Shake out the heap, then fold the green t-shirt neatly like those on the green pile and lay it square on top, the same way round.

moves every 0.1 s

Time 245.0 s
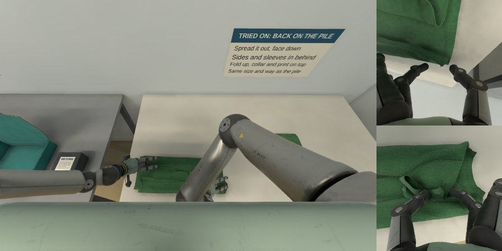C557 R520700295515582555599488491042t500470645i523603629m500530646r477602630e534594305 L435700321526580554403521515042t500531645i523398630m500470646r477399630e367585267 E500557

hold
R501500500
hold
hold
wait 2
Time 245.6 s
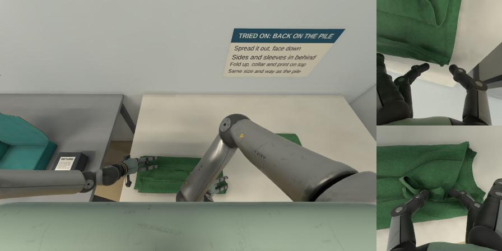C557 R520700295515582555599488491040t500470645i523603629m500528646r477603629e534594305 L435700321526580554403521515040t500530645i523398629m500472646r477398629e367585267 E500557

R502495499499498502500e510495506 L501495498
R502490500497495504500e521488513 L501490498
R502485501494493506500e531477521 L501484497
R503482501493491507500e537468525 L501481497
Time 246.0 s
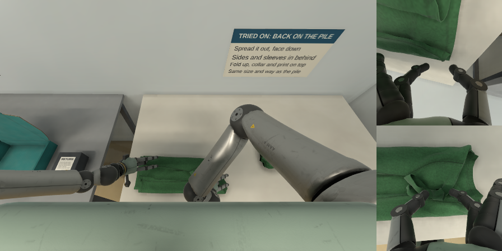C557 R520696295505586550600494500040t500470645i523603629m500528646r477603629e542590310 L435696320526580554403521516040t500530645i523398629m500472646r477398629e365583266 E500557

R503480500493490507500e536461525 L502480497
R503480499493490507500e542459521 L501480498498500500500
R504480497493491507500e554464514 L503481498495500500500
R507479497494493506500e566473506 L505480500493500499500
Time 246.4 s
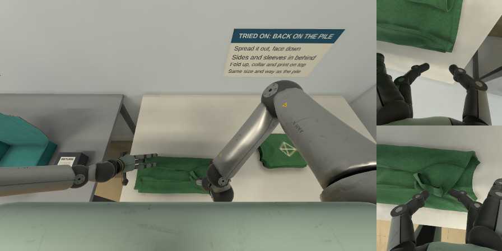C557 R521688295490590542599504513040t500470645i523603629m500528646r477603629e562575317 L436688320526582550403521515040t500530645i523398629m500472646r477398629e362577264 E500557

R513481496495493506500e577482492 L508481500492500499500
R517481495495493506500e587487480 L510481500492500499500
R521480494495493506500e587489468 L512481499491501500500
R525481494495493506500e582486460 L514481499491501500500
